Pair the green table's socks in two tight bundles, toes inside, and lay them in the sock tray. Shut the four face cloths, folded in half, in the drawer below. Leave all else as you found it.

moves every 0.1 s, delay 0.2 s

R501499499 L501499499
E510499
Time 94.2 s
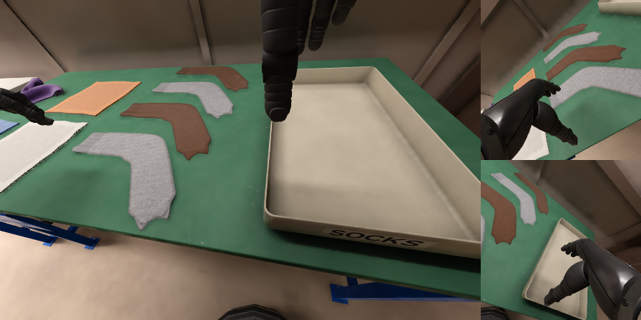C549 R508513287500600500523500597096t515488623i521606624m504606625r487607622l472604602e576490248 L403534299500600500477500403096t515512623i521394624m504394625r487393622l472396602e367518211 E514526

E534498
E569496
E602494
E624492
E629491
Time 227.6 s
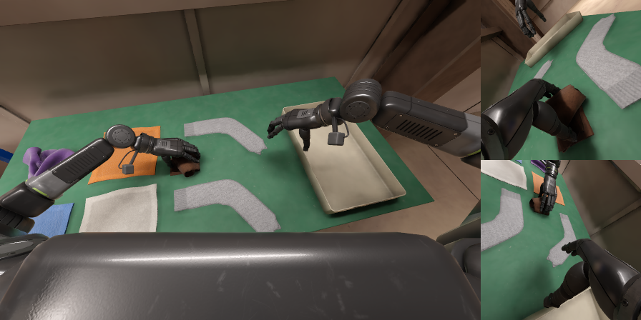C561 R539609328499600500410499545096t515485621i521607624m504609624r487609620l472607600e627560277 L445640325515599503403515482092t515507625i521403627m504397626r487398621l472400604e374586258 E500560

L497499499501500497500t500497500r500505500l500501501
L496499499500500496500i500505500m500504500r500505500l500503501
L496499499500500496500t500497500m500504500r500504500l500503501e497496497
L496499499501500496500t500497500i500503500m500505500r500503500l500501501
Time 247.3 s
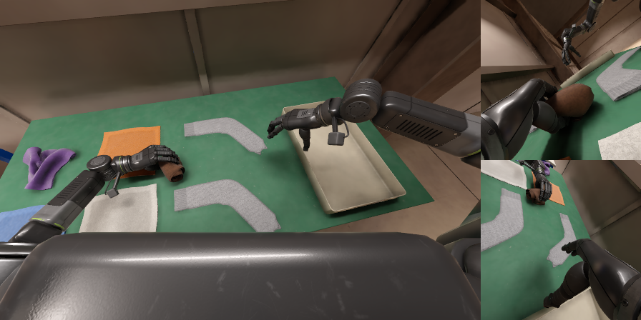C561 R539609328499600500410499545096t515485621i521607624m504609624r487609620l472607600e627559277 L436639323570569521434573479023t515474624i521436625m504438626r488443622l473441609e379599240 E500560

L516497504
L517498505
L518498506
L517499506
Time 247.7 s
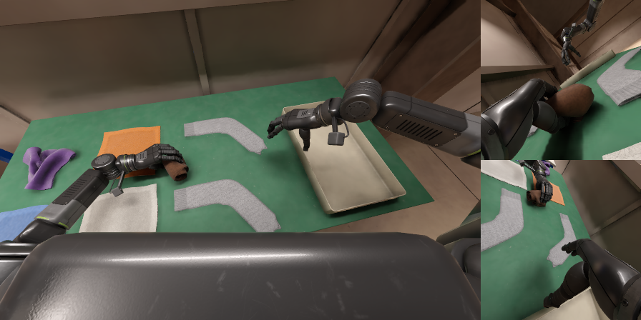C561 R539609328499600500410499545096t515485621i521607624m504609624r487609620l472607600e627559277 L440638324570569520434572479023t515474624i521436625m504438626r488443622l473441609e380600241 E500560

L517499505
L517499505
L517499505
L517500504
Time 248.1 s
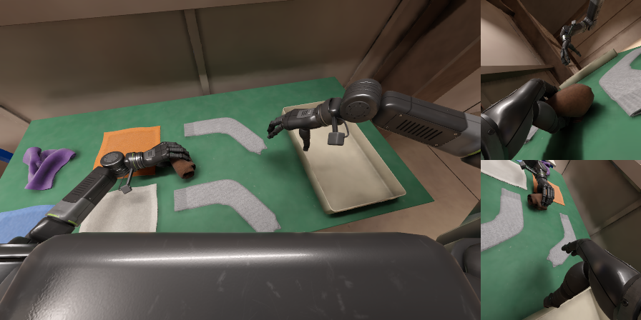C561 R539609328499600500410499545096t515485621i521607624m504609624r487609620l472607600e627559277 L447638327569569520434572479023t515474624i521436625m504438626r488443622l473441609e382602243 E500560

L516500504
L514500504
L511500503e502502505
hold
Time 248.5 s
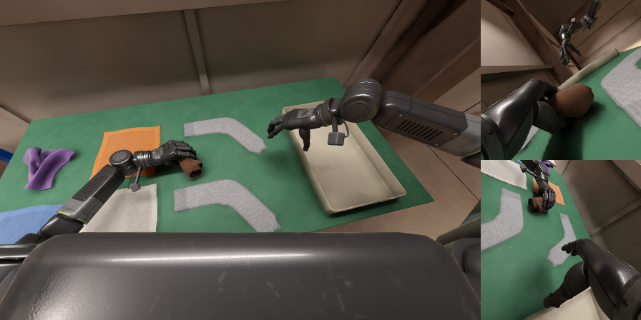C561 R539609328499600500410499545096t515485621i521607624m504609624r487609620l472607600e627559277 L453638328570569521434573480023t515474624i521436625m504438626r488443622l473441609e385605245 E500560

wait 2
L500499500
hold
L499500500499500504500t501499500i499500500m500499500r500498500l500498500
L498500499497500512500t500504500i500494500m500492500r500490501l499490501
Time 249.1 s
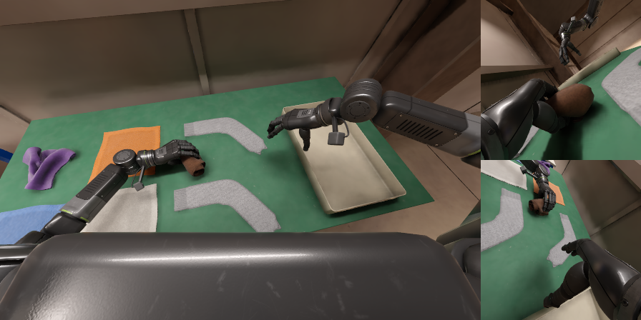C561 R539609328499600500410499545096t515485621i521607624m504609624r487609620l472607600e627559277 L455638329570569521434573480023t515474624i521436625m504438626r488443622l473441609e385605246 E500560

L496499498496500518500t500510500i500487500m500486500r500482500l500485501
L494498497494500521500t500510500i500487500m500486500r500481500l498483500
L493498497494500520500t501499500i500499500m500498500r500495499l501494499
L493498498494500518500t501501500i500499500m500498500r500496499l501494499
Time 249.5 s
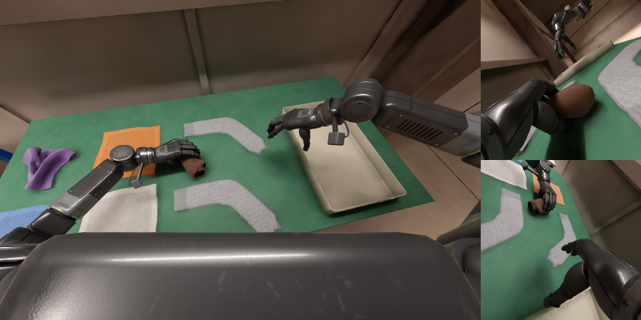C561 R539609328499600500410499545096t515485621i521607624m504609624r487609620l472607600e627559277 L454639328558580518424560477039t514481624i521426626m504427626r488429622l472428610e381600247 E500560

L494498498496500515500t500503500i500498500m500497500r500497500l501495500
L494498499497500511500t500508500i500492500m500491500r500491500l500491500
L495499498498500507500t500503500i500498500m500498500r500498500l500498500
L495499498498500505500t500506500i500495500m500495500r500495500l500495500
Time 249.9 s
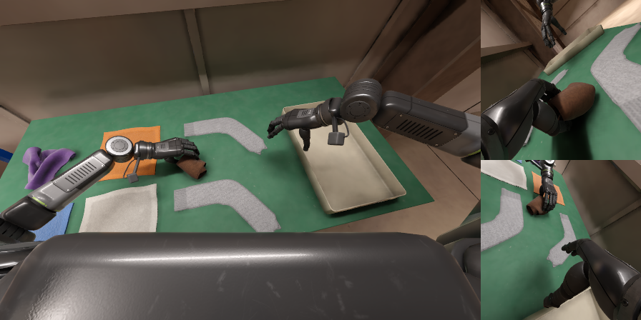C561 R539609328499600500410499545096t515485621i521607624m504609624r487609620l472607600e627559277 L450639327538592512412540474047t515484624i521422626m504422626r488421622l472419609e375590252 E500560

L496499498498500505500t500504500l500497500
L496499499499500505500t500508500i500492500m500492500r500492500l501495500
L496499498499500504500t500503500i500497500m500497500r500497500l500498500
L495499498499500504500t500507500i500494500m500493500r500493500l500496499
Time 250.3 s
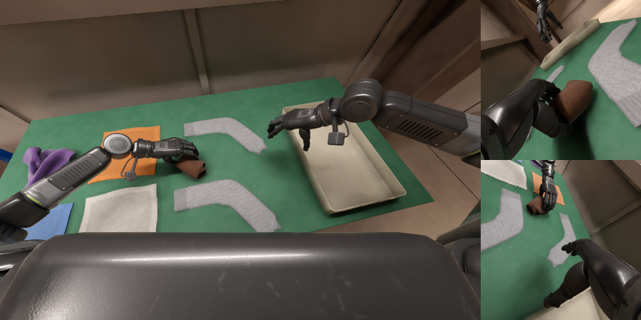C561 R539609328499600500410499545096t515485621i521607624m504609624r487609620l472607600e627559277 L448639327531595509409532472060t515491625i521416626m504416626r488415622l472413609e373587253 E500560

L495499498499500504500t500505500l500495498
L495500499499501504500t500507500i500493500m500493500r500493500l500493497
L495500499499500503500l500495498e497492503
L495500499499500503500t500506500i500495500m500494500r500494500l499493497e497493502
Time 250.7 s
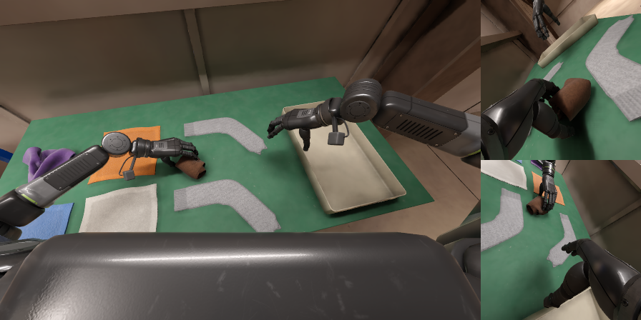C561 R539609328499600500410499545096t515485621i521607624m504609624r487609620l472607600e627559277 L446639326526596508408527472075t515498625i521408626m504408626r487408622l473408608e372585253 E500560

L495499498499500503500t500505500i500495500m500495500r500495500l499494497
L496499497t500505500i500495500m500495500r500495500l500495497
L496499498499500502500t500505499i500496499m500495499r500495500l500495497
L496499498499500502500t500504499i500497499m500495499r500495500l499494497
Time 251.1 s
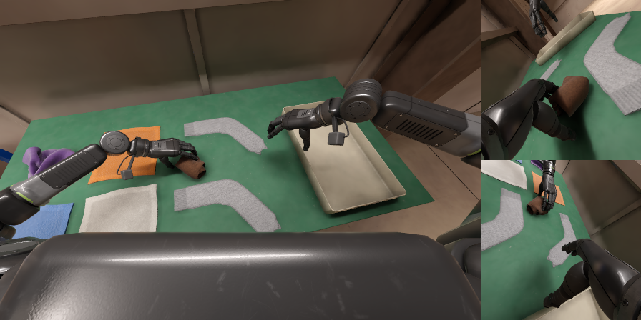C561 R539609328499600500410499545096t515485621i521607624m504609624r487609620l472607600e627559277 L444639325522597507407523472090t515505625i521400626m504401626r487401622l472403606e371582254 E500560

L496500499499500502500l499494497
hold
hold
hold
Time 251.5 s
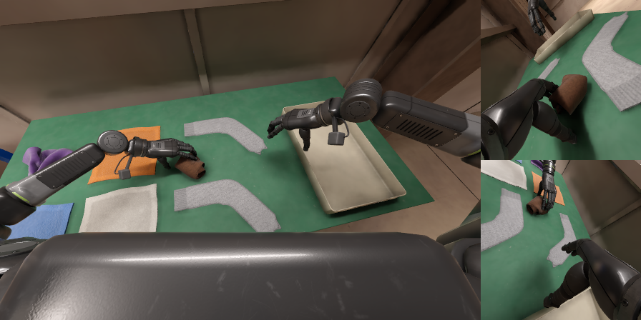C561 R539609328499600500410499545096t515485621i521607624m504609624r487609620l472607600e627559277 L442639325520598506406521472096t515510624i521396625m504396625r487395622l472398604e371581254 E500560

L501494500500500501500
L501488500500500502500t501502499i500498499m500498500r500498500l500499499
L501481500500500503500
L500478500499500503500
L500476500499500503500t500501500
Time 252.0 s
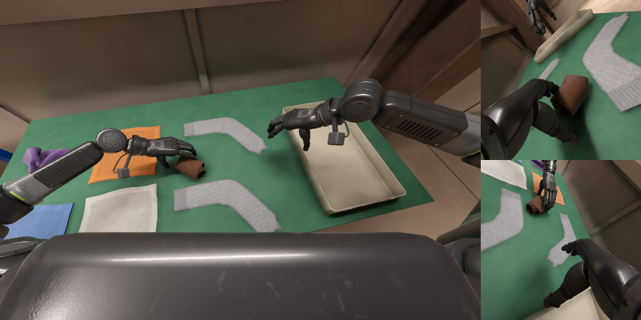C561 R539609328499600500410499545096t515485621i521607624m504609624r487609620l472607600e627559277 L442637325518598506406519472096t515511623i521395624m504395625r487394622l472397603e370580254 E500560

L500477500499500503500
L500478500499499504500
L498480501498497505500
L493482503498495506500
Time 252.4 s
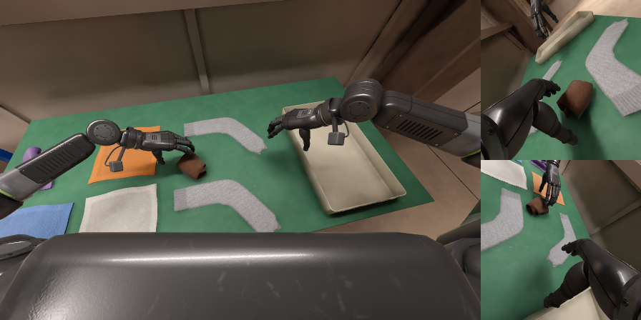C561 R539609328499600500410499545096t515485621i521607624m504609624r487609620l472607600e627559277 L442628325514599505405515472096t515512623i521394624m504394625r487393622l473399604e369576255 E500560

L489484504498495506500
L484485506498494506500
L481486507497494506500
L481488506498495505500
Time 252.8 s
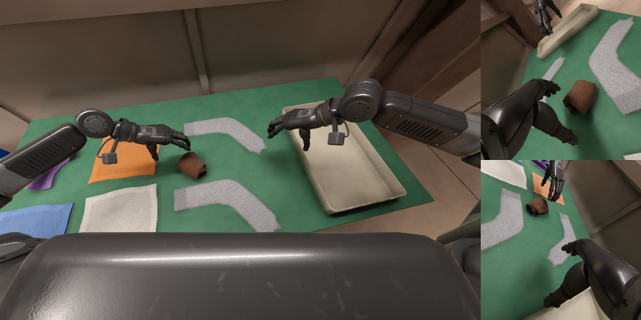C561 R539609328499600500410499545096t515485621i521607624m504609624r487609620l472607600e627559277 L439622326506600503406507466096t515512623i521394624m504394625r487393622l473399604e368573256 E500560

L485492505498497504500
L492496502
L497498501
hold
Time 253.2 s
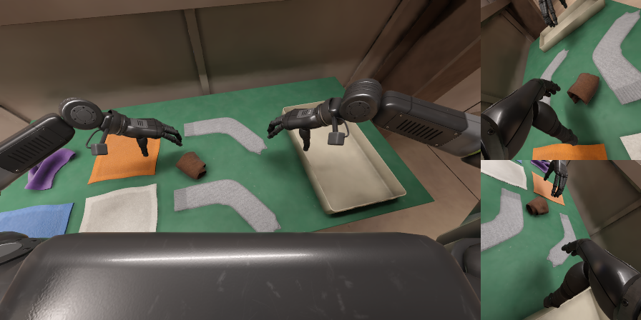C561 R539609328499600500410499545096t515485621i521607624m504609624r488609620l472607600e627559277 L432618328500600500408500460096t515512623i521394624m504394625r487393622l473399604e367570256 E500560

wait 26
Ri500501499
Rt500501500
Rt500502501i501500500m500499501
Rm500498501r500499501l500499501
Rt500502501i500501499m500497501r500498501l500498501
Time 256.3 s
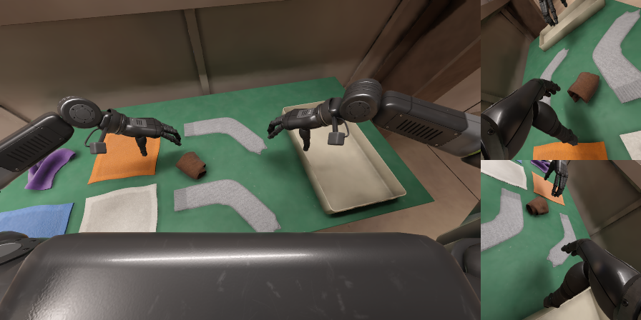C561 R539609328499600500410499545096t515485621i521605624m504609624r487609620l472607600e627559277 L432618328500600500408500460096t515512623i521394624m504394625r487393622l473399604e367570256 E500560

Rl500498502
hold
hold
Rr500499500
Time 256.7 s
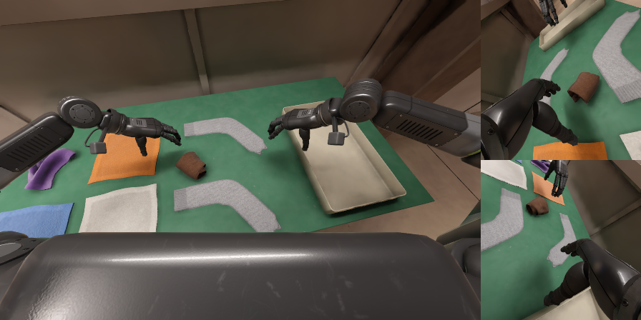C561 R539609328499600500410499545096t515488623i521602625m504607625r488608621l472606601e627559277 L432618328500600500408500460096t515512623i521394624m504394625r487393622l473399604e367570256 E500560

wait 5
R494500500500497500500 L496498502500497500500t500492501i500509501m500505500r500504500l500504502
R485500499500493500500 L491496504500494500500t500486501i500515501m500510500r500509500l500509504
R474500499500488500500 L484493507500491500500t500485501i500516501m500513500r500511500l500512504
R467499499500486500500 L479492509500489500500t500487500i500514500m500513500r500511500l500512502
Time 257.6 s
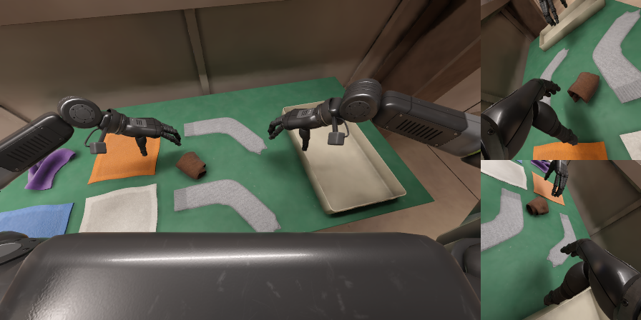C561 R539609328499600500410499544096t516488623i521601626m504606625r488607621l472603603e627560277 L431618328500600500409500459096t515510624i521397624m504395625r487394622l473400605e367570256 E500560

R463500499500484500500 L477491510500488500500t500487500i500512500m500512500r500511500l499504500
R462500499500483500500 L477491509500488500500t500494500i500506500m500512500r500511500
R463501498500483500500 L479492508500488500500t500495500i500504500m500505500r500511500l499502500
R463501498500483500500 L479492508501487500500t500497500m500505500r500504500l500503500
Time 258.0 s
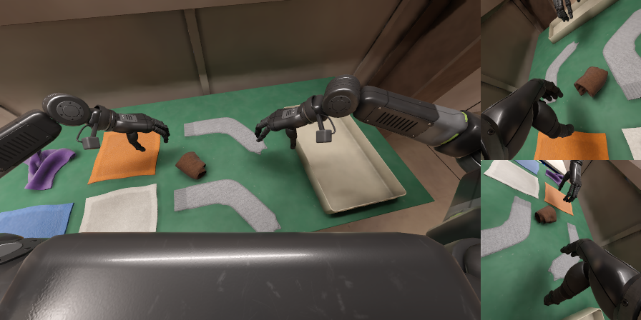C561 R528609328499600500404499528096t516488623i521601626m504606625r488607621l472603603e620562287 L424615331500600500415500447062t515491624i521417625m504412625r487409622l473416610e366566254 E500560

R464501498501484500500e469502528 L480493507501487500500t500495500i500503500m500501500r500504500
R464501498501484500500 L480493507500487500500t500499500i500500501m500502500
R464501497501484500500 L481495506500487500500t500496500i500502500
R464502496500483500500 L482496506500487500500t500501500i500499500
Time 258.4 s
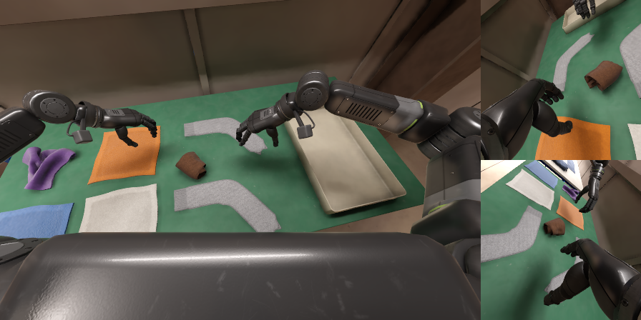C561 R513610327500600500400500505096t516488623i521601626m504606625r488607621l472603603e609565298 L416613335500600500425500434050t515486624i521421625m504419625r487418622l472418609e364561250 E500560

R465502496500483500500 L483497505500488500500m500501500
R464502496500484500500 L484497504500488500500
R462502496500484500500 L483498503500487501500
R460503495500484500500 L483498503500486501500
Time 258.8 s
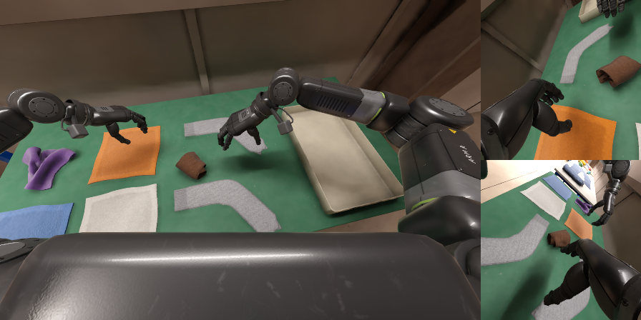C561 R499611326500600500401500483096t516488623i521601626m504606625r488607621l472603603e596566308 L409612337500600500437500422049t515485624i521421625m504420625r487420622l472418609e364557248 E500560

R457504495500484501500e452502515 L483499503500486500500
R455505494500484501500 L482498503501486500500
R455505495501484501500 L482499502500487500500
R456507494501484500500 L483499502500487501500
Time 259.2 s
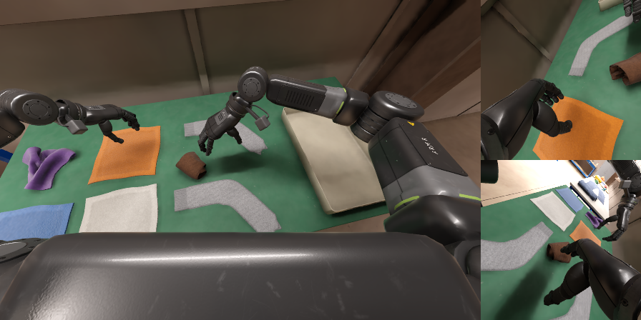C561 R484613325501600500407500463096t516488623i521601626m504606625r488607621l472603603e579568314 L402611339500600500452500412050t515486624i521421625m504421625r487420622l472418609e363554246 E500560

R459508494501484500500 L485499502500486500500
R462509494500484500500 L487498501501486500500
R468511495500484501500 L489498500500486500500
R475512497500485501500 L492498500500487501500
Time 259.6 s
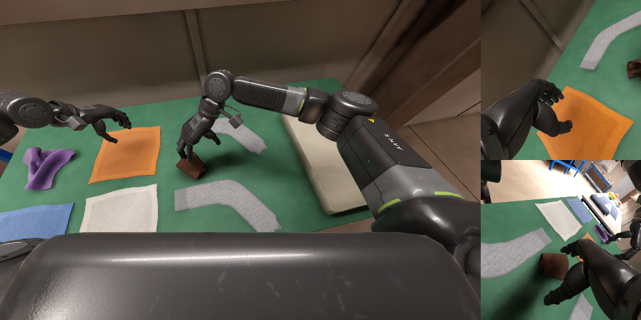C561 R467616323501600500417501444096t515488623i521601626m504606625r488607621l472603603e559570317 L395612340500600500468500405050t515486624i521421625m504421625r487420622l472418609e363551244 E500560

R485514498500487500500 L496499501500488501500
R492517498500489500500 L498498500500491500500
R498526499e486508495 L500499500500495500500
R500534499
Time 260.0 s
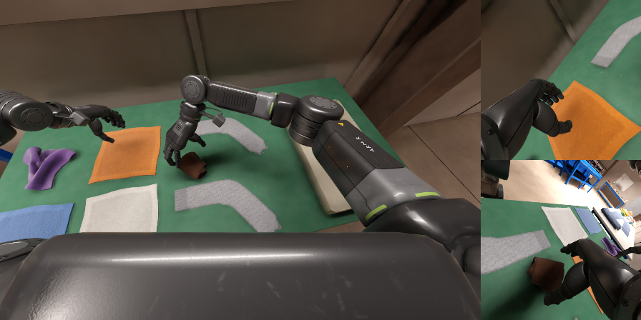C561 R457620322500600500430500428096t515488623i521602626m504606625r488607621l472603603e543572315 L392612340500600500485500401050t515486624i521421625m504421625r487420622l472418609e363549244 E500560

R502539500501500500500
R501537499
R501530499
R501522499
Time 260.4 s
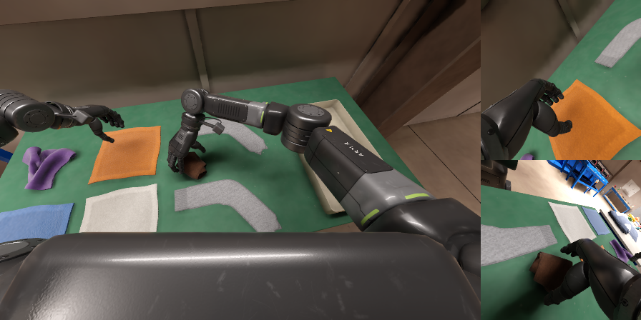C561 R456632322500600500434500425096t515488623i521602626m504606625r488607621l472603603e539577313 L391611340500600500489500401050t515486624i521421625m504421625r487420622l472418609e363549243 E500560

R501512499
hold
L502498499
hold
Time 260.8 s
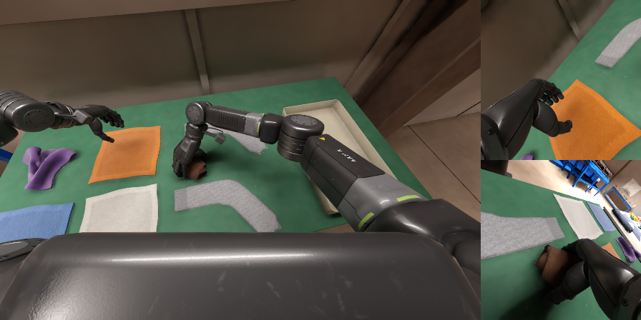C561 R456642322500600500434500425096t515488623i521602625m504606625r488607621l472603603e538581311 L391611340500600500489500401050t515486624i521421625m504421625r487420622l472418609e363549243 E500560

hold
hold
hold
R501498500 L501499499
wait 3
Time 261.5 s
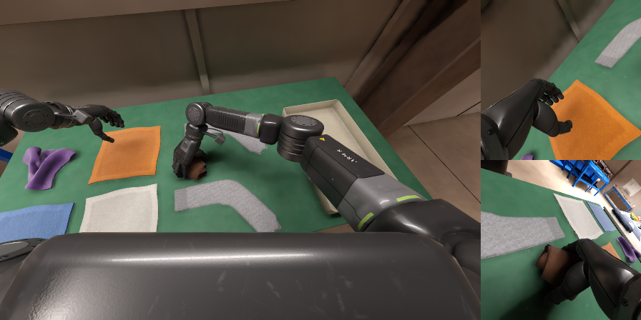C561 R456642322500600500434500425096t515488623i521602625m504606625r488607621l472603603e538581311 L392611340500600500489500401050t515486624i521421625m504421625r487420622l472418609e363549243 E500560

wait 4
L502498499
hold
Rt500502501i500502499m500499500r500499500l500499501
Rt500511502i500496500m500493500r500493500l500496502
R501500499i500492500m500488501r500488500l500496502
Rt499514500i501493499m500487500r500487500l500493503
R501501499t499511500i501495498m500488500r500488500
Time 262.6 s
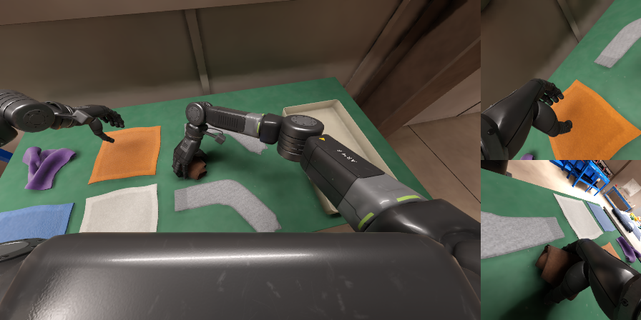C561 R456642322500600500434500425095t516491624i520599626m504604625r488604621l472602604e538581311 L392611340500600500489500401050t515486624i521421625m504421625r487420622l472418609e363549243 E500560

Rt500511500i500493499m500488500r500487500l500495502
Rt500512500i500489500m500488500r500488500l500492503
Rt500512500i500487500m500488500r500488500l500488502
Ri500489500m500495500r500495500l500485501
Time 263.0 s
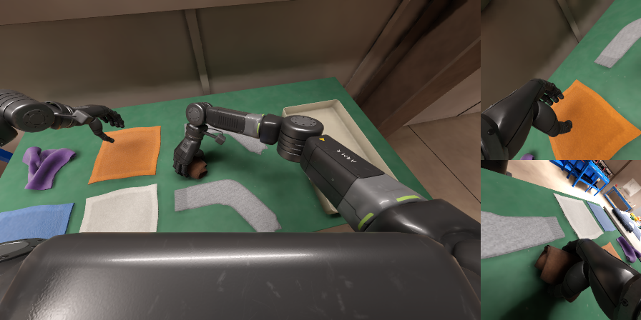C561 R456643322500600500434500425066t515507624i521590625m504587625r488587621l472595607e538582310 L392611340500600500489500401050t515486624i521421625m504421625r487420622l472418609e363549243 E500560

Rt500502500i500495500m500495500r500496500l500493500
Rt500502500i500497500l500495500
Rt500506499i500496499r500494500l500494500
Rt501520496i500489498m500494499l500493500
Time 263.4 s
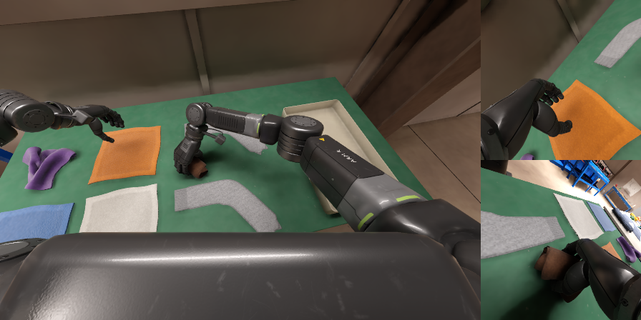C561 R456643322500600500434500425044t515517625i521576625m504577625r488577621l472579609e538582310 L392611340500600500489500401050t515486624i521421625m504421625r487420622l472418609e363549243 E500560

Rt503530491i499483496m500491497r500495500l500495500
Rm500491497r500495500l500495500
Rt501510497i500492499m500494499r500494500l500494500
Rt500501501i500496500m500497501r500495500
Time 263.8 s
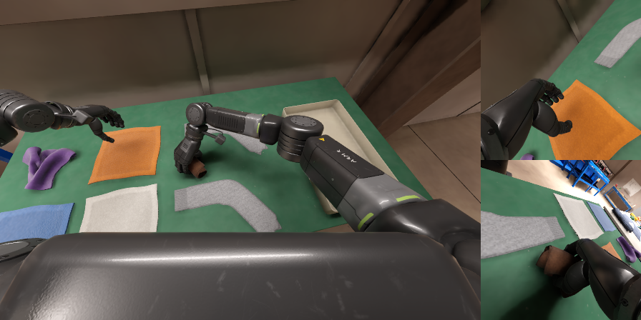C561 R456643322500600500434500425020t516534621i521566624m504570624r488571621l472572609e538582310 L392611340500600500489500401050t515486624i521421625m504421625r487420622l472418609e363549243 E500560

Rt500498502r500495500l500496500
Rt500498501i500497500r500496500l500497500
Rt500499501m500498500r500496500l500497500
Rt499499500i500499500
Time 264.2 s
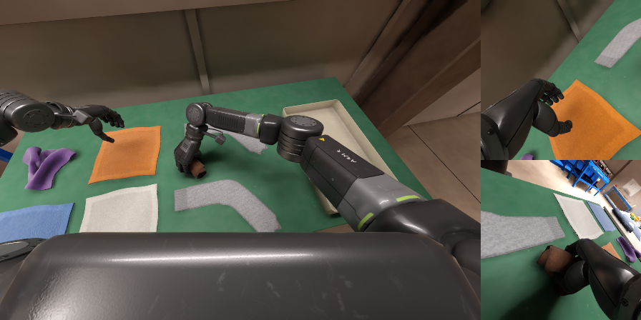C561 R456643322500600500434500425018t516533622i520565624m504567625r488565622l472566609e538582310 L392611340500600500489500401050t515486624i521421625m504421625r487420622l472418609e363549243 E500560

Rt499499500i500499500
Rt499499500r500498500l500499500
Rt500499500
R501498500i501500500
R501492500
R501484499
